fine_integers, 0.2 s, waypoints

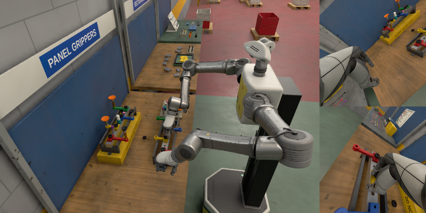R 555 93 112, 1 0 -100, 28 96 0, 18, tips 14 25 134, 17 71 134, 7 47 79, -11 43 71. L 502 553 333, 0 0 -100, -98 20 0, 26, tips 14 -21 134, 16 -80 136, 7 -47 80, -11 -44 71. Base. Camera 379 1151 1134, 18 -79 -58, -98 -18 -5
55547,9314,11234,4355,31055,30,1845,1432,2455,13378,1717,7125,13422,669,4716,7937,-1062,4317,7060,50163,55281,33259,-19859,24340,1,2620,1376,-2118,13387,1638,-8038,13557,685,-4678,7975,-1085,-4366,7136,0,0,0

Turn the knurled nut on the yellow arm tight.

57478,10139,11161,1779,31357,-57,2100,1447,2444,13378,1619,7661,13524,673,4736,7872,-1063,4308,7030,50256,55236,33228,-19861,24353,30,2629,1358,-2084,13436,1577,-8008,13561,682,-4663,7981,-1089,-4386,7100,0,0,0
